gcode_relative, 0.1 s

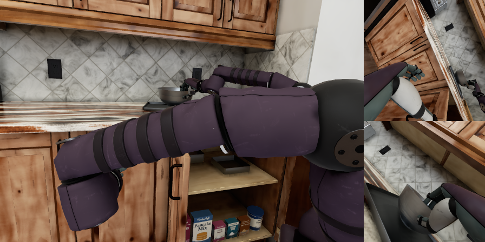R 751 -474 496, 61 -43 -67, 64 -22 73, 0, tips 15 34 139, 21 51 140, 3 46 140, -12 51 136, -28 61 121. L 572 158 386, -9 -100 1, -93 8 37, 114, tips 15 24 137, 21 -109 141, 4 -109 141, -13 -110 136, -28 -111 118. Camera 227 598 610, 43 -88 -21, -89 -45 5

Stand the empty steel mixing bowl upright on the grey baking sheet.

T1 G91 G1 X0.0 Y-0.1 Z-2.9
